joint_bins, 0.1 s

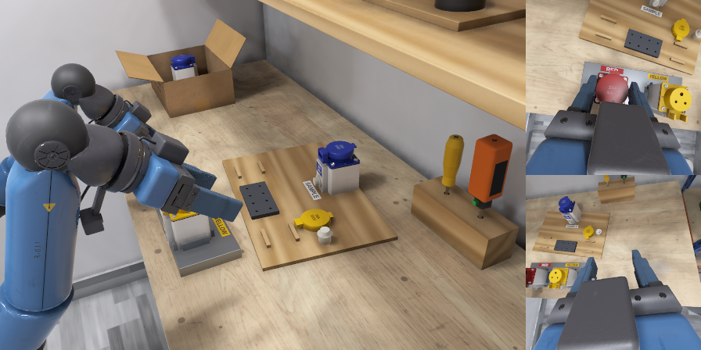R joints 16 21 139 20 -112 -9, 546 -279 262, 76 11 -65, 14 -99 0, 65. L joints -18 12 128 -10 -103 11, 543 108 138, 61 -1 -79, -3 -100 0, 59. Torso joints 681. Base. Camera 423 -783 614, 30 79 -54, 92 -39 -7

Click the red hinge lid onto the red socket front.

128 128 128 128 128 128 177 128 127 127 128 129 128 135 128 128 128 128
